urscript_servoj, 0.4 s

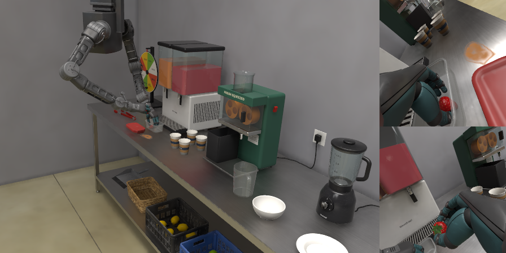R joints -24 50 -28 102 -4 15 95, 344 -180 205, 12 85 -52, 99 -7 11, 24, tips 15 27 125, 24 66 125, 6 66 125, -10 40 64. L joints 8 19 -68 79 -21 -42 53, 338 10 28, 5 9 -99, -87 49 0, 41, tips 15 -19 124, 24 -75 126, 6 -75 125, -10 -41 66. Torso joints 736. Base. Camera 1067 -2419 941, -17 93 -34, 98 20 5
servoj([-0.4154, 0.8729, -0.4956, 1.7881, -0.0700, 0.2603, 1.6574]) # right
rq_move(192) # right
set_thumb([0.015, 0.027, 0.125]) # right
set_index([0.024, 0.066, 0.125]) # right
set_middle([0.006, 0.066, 0.125]) # right
set_ring([-0.010, 0.040, 0.064]) # right
servoj([0.1359, 0.3249, -1.1894, 1.3832, -0.3635, -0.7257, 0.9329]) # left
rq_move(145) # left
set_thumb([0.015, -0.019, 0.124]) # left
set_index([0.024, -0.075, 0.126]) # left
set_middle([0.006, -0.075, 0.125]) # left
set_ring([-0.010, -0.041, 0.066]) # left
set_torso([0.736])
set_base([0.000, 0.000, 0.0000])

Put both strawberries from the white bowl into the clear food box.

rq_move(199) # right
set_thumb([0.015, 0.029, 0.124]) # right
set_index([0.024, 0.065, 0.125]) # right
set_middle([0.006, 0.065, 0.125]) # right
servoj([0.1283, 0.4084, -1.1750, 1.6207, -0.2779, -0.8655, 0.8494]) # left
set_index([0.024, -0.074, 0.126]) # left
